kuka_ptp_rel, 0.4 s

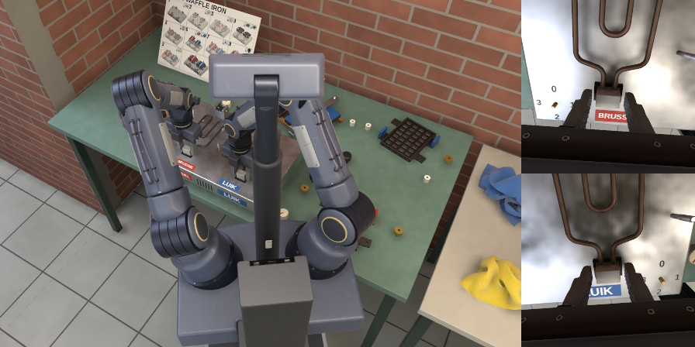R joints -43 53 -12 101 -9 39 78, 392 41 915, -2 1 -100, -58 -82 1, 42. L joints -4 45 -6 91 -23 46 -20, 514 215 917, -1 2 -100, -58 -81 -1, 42. Torso joints 580. Base. Camera -532 51 2096, 61 -5 -79, -9 -100 -1

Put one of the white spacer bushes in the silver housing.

R: PTP_REL {A1 1.11, A2 -7.57, A3 -0.65, A4 -0.08, A5 -0.38, A6 7.08, A7 -3.03}
L: PTP_REL {A1 -2.79, A2 -8.37, A3 -0.03, A4 3.64, A5 1.10, A6 5.13, A7 2.45}
